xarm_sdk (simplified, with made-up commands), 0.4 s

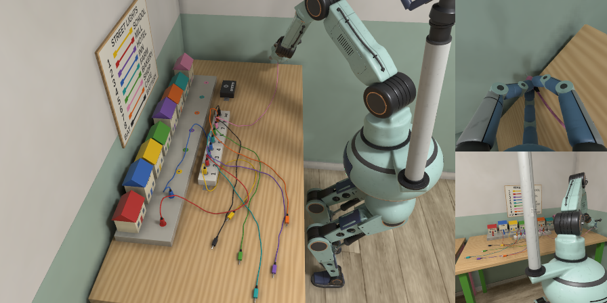R 329 -601 841, 13 -80 -59, -6 59 -81, 1, tips 0 -3 142, 11 3 145, -10 2 145. Base. Camera 328 1077 1790, 11 -71 -69, -99 -13 -2
arm.set_servo_cartesian([329.4, -600.6, 840.9, -126.1, 1.8, -172.1])
arm.set_gripper_position(6)
arm.move_thumb(0.0, -3.4, 142.3)
arm.move_index(11.1, 3.3, 144.8)
arm.move_middle(-10.2, 2.5, 144.7)
base.move(0.0, 0.0, 0.0)

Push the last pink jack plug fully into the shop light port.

arm.set_servo_cartesian([357.5, -549.7, 868.7, -134.5, 9.1, -181.7])
arm.set_gripper_position(124)
arm.move_thumb(0.0, 10.6, 132.2)
arm.move_index(-19.9, -8.8, 120.8)
arm.move_middle(20.7, -9.5, 119.7)
base.move(0.0, 0.1, 0.0)
